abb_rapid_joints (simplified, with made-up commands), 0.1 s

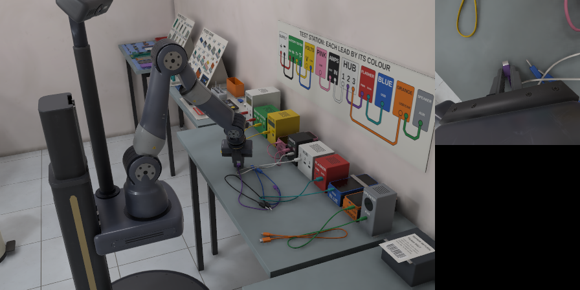R joints -1 25 112 39 37 -93, 434 89 815, 19 38 -91, 90 -45 0, 15. Torso joints 385. Base. Camera -89 -1303 1638, 27 85 -45, 95 -32 -4
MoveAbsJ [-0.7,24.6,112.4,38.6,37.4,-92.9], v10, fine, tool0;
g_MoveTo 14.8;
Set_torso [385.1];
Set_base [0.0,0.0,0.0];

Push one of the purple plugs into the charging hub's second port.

MoveAbsJ [-0.7,24.4,112.3,37.7,37.9,-91.9], v40, fine, tool0;
g_MoveTo 0.3;
Set_base [-0.1,0.0,0.0];
